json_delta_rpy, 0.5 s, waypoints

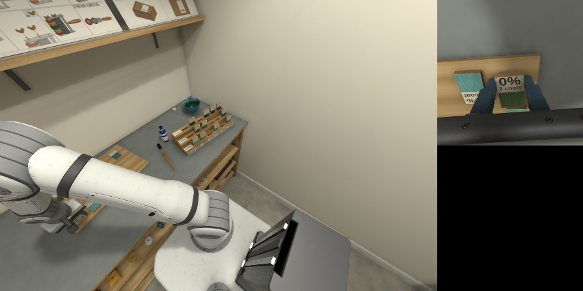R 568 300 878, 25 4 -97, -14 99 0, 39. Base. Camera -32 87 1574, 37 -53 -76, -82 -57 0

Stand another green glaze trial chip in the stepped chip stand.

{"arm": {"position": {"x": -12.1, "y": -121.7, "z": 48.8}, "rotation": {"roll": 6.8, "pitch": 15.4, "yaw": -31.5}, "grip": 0.00}, "base": {"forward": 0.0, "left": -0.1, "turn_left": 0.0}}
